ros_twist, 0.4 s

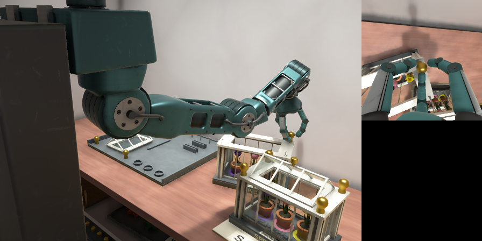R 721 -142 185, 20 -21 -96, -51 -86 8, 29, tips 0 -22 152, 20 12 152, -20 11 153. Base. Camera -274 -434 573, 74 58 -34, 62 -78 2

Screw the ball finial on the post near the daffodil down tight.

twist: {linear: {x: -0.001, y: 0.001, z: 0.003}, angular: {x: 0.02, y: -0.01, z: 0.90}}
gripper: {position: 0.029}
thumb: {thumb_x: 0.000, thumb_y: 0.000, thumb_z: 0.000}
index: {index_x: -0.004, index_y: 0.000, index_z: 0.001}
middle: {middle_x: 0.000, middle_y: 0.000, middle_z: 0.000}
cmd_vel: {linear: {x: 0.000, y: 0.000}, angular: {z: 0.000}}
